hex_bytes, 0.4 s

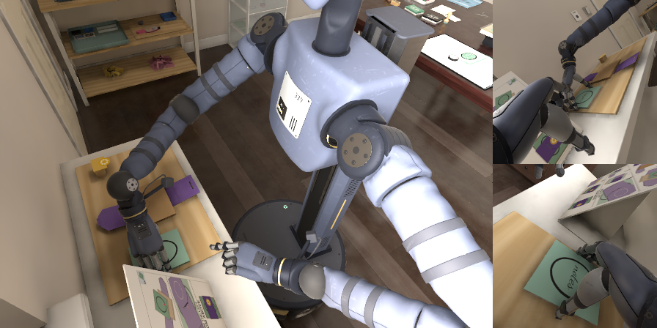R -208 801 358, 4 100 1, 47 -1 -88, 96, tips 15 -12 123, 21 107 123, 4 109 123, -13 107 121, -28 102 103. L -11 737 315, -54 82 20, 76 57 -29, 72, tips 15 12 123, 15 -106 124, 6 -43 75, -10 -40 66, -22 -39 60. Base. Camera 821, 3 76 65, 100 -3 0

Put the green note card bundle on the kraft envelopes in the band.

8197E96A18018007A91008008008008007F380A80080080080B7E980980080080080080080080080080041C800800800800800800800800800800800800800800800800800800
